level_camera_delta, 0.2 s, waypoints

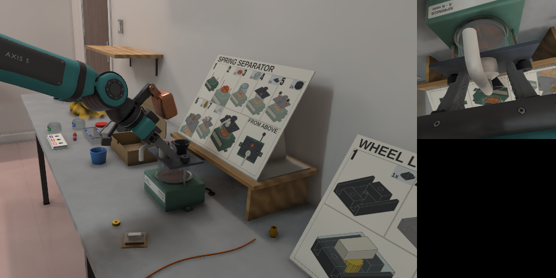R -100 316 834, 58 72 37, -53 0 85, 58. Camera 463, 2 32 95, 100 -5 0

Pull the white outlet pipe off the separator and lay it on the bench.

R501500501500501500460
